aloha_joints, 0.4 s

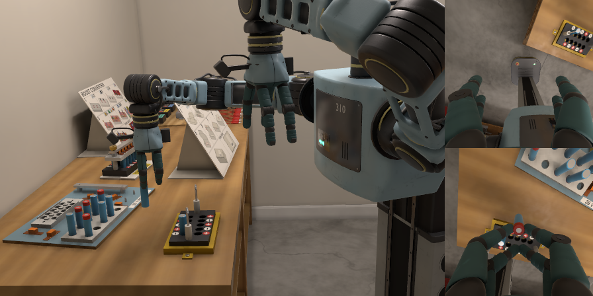R joints 87 45 -76 96 -92 102 -37, 499 -197 1014, 1 0 -100, -3 -100 0, 13, tips 19 -14 130, 19 15 131, -19 6 127, -19 -6 128. L joints 136 40 -92 115 -45 99 -11, 308 102 1187, 0 0 -100, 0 -100 0, 112, tips 19 66 131, 19 -66 131, -19 -66 131, -19 66 131. Torso joints 686. Base. Camera 586 878 1390, -23 -93 -28, -97 26 -5
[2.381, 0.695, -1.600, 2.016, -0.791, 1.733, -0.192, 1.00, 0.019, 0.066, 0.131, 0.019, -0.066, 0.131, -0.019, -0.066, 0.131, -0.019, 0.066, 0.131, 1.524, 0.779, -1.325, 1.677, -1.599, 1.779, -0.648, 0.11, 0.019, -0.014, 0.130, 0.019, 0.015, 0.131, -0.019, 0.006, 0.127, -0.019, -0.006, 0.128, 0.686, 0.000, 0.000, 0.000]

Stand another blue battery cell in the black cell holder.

[2.380, 0.695, -1.601, 2.018, -0.794, 1.731, -0.192, 1.00, 0.019, 0.066, 0.131, 0.019, -0.066, 0.131, -0.019, -0.066, 0.131, -0.019, 0.066, 0.131, 1.515, 0.803, -1.326, 2.056, -1.511, 1.770, -0.283, 0.00, 0.019, -0.005, 0.127, 0.019, 0.000, 0.124, -0.019, 0.000, 0.124, -0.019, 0.000, 0.125, 0.687, 0.000, 0.000, 0.000]
